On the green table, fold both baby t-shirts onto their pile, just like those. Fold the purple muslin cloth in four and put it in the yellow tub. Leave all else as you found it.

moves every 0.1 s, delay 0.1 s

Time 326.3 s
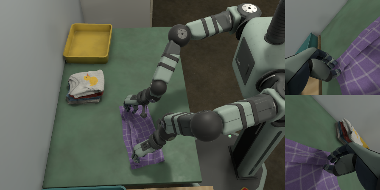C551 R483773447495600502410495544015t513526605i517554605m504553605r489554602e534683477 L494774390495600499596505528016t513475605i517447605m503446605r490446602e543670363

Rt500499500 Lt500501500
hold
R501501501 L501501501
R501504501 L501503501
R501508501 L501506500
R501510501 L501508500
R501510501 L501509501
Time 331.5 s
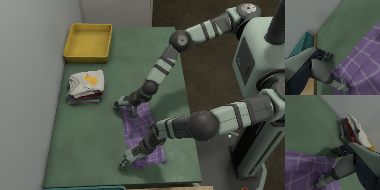C551 R475781451499600501410499544081t513489603i518588605m503589605r489590602e535690476 L485780387499600500596501528081t514510603i518411604m503410605r490410602e541675366

R501490501t500508501i500492500m500491500r500492500 L501491500t499492501i500508501m500509500r500508500
R501486501t500510501i500492499m500489500r500490500 L501487501t499490500i500510500m500510500r500510500
R502483502t500511500m500489500r500489500 L502484501t500490500i500510500m500511500r500511500
R504484502500498500500t500511500i500494499m500489500r500489500 L504485502t500489500i500510500m500511500r500511500e503493495
R506488503500495500500t500510500i500493500m500489500r500489500 L506487502t500489500i500511500m500512500r500511500
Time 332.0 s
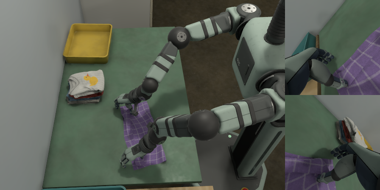C551 R474776451498600501410498544063t513501605i517576605m503577605r489579602e534685478 L486776387498600499596502528064t513499604i517423605m503422605r490422602e542672365

R509491504500491500500t500505500m500495500r500494500 L511490503500501500500t500496500i500502500m500501500r500505500
R511491505500489500500t500504500i500494500m500495500r500495500 L514491504t501486499i500507500m500503500r500505500
R514493506500487500500t500503500i500495500m500498500r500497500 L517493505500501500500t500499500i500501500m500502500r500501500
R515494506500485500500t500504500 L519494505500502500500t500497500i500504500m500505500r500503500
R516496506500485500500m500499500 L520496504t500494499i500505499
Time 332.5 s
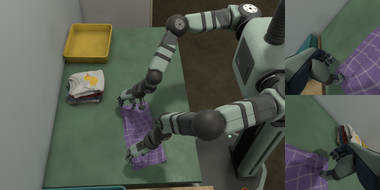C551 R479771453498600501404498528044t513510605i517567605m503566605r489568602e532676487 L491771389498600500596502526041t513485604i517433606m503430605r490432602e543667362

R515498506499486500500t501509499i500495500m500497500 L519497504500501500500t501483497i500510499m500504499
R514499506499487500500t500500499i501500500m500499500 L517499504500501500500t500499500i500501500m500501500
R513500505500488500500t500499500i500501500 L516501504500501500500t499506501i500497500
R513502504500489500500m500501500 L517502503500502500500
R514503504500489500500m500501500 L518502503i500497500
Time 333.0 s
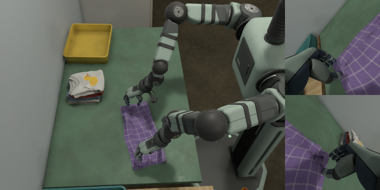C551 R486770456498600500400498503038t513514604i518565605m504565605r489567602e531670497 L500770390498600500597502524033t513481604i517437605m503434605r490434602e545665361

R514504505500488500500e500500516 L518504503500501500500
R514505505500489500500 L517505504
R513506505500490500500 L516506504499501500500
R511506504500491500500 L515506503
R508505503500493500500 L511505502500501500500
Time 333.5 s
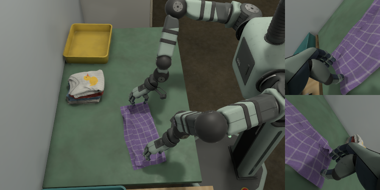C551 R493772458498600500401498483040t513513605i517566605m504565605r489567602e532669504 L509772392498600499598502522039t512486605i517435605m503434605r490434602e544667360

R507503502500495500500 L508503501
R504501501
L502500501
hold
hold
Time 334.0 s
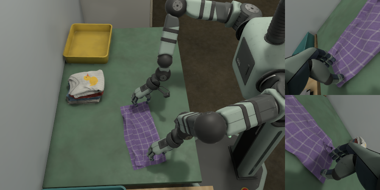C551 R495774459498600500403498476040t513513605i517566605m504565605r489567602e532669506 L512774392498600499598502521039t512486605i517435605m503434605r490434602e544668361

L501499500
hold
R501500500
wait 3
R501501500 L501501501
R501504500 L501504501
R501507500 L502507501e499509499
